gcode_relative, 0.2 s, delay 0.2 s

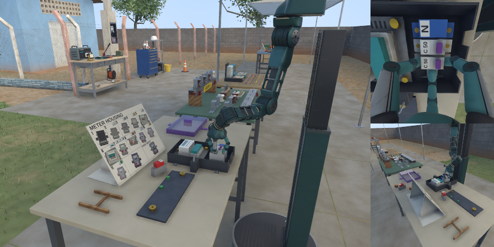R 343 231 66, 1 -13 -99, -87 48 -7, 30, tips 0 -32 152, 28 16 152, -5 3 143. Base. Camera 78 1389 646, 33 -88 -34, -94 -35 0

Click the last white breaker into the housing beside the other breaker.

G91 G1 X-0.5 Y0.2 Z-2.1 A0.0 B0.0 C0.0 S13.5
M100 (thumb) 0.0 7.3 -5.2
M100 (index) -8.3 -5.9 -7.9
M100 (middle) 7.6 -5.0 -6.0
